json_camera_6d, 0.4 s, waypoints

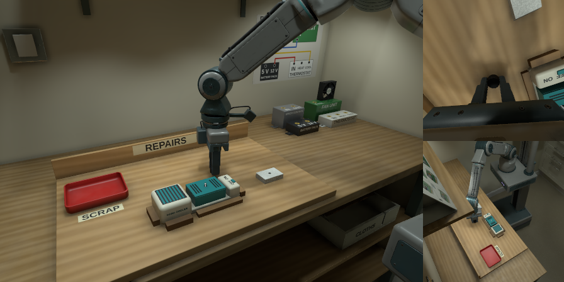R 8 70 701, -1 91 41, 18 41 -90, 23. Base. Camera 387, 0 -91 -41
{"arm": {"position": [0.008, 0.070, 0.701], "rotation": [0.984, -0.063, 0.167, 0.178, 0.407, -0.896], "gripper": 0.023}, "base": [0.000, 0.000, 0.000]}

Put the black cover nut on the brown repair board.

{"arm": {"position": [0.008, 0.073, 0.703], "rotation": [0.984, -0.061, 0.168, 0.178, 0.400, -0.899], "gripper": 0.063}, "base": [0.000, 0.000, 0.000]}
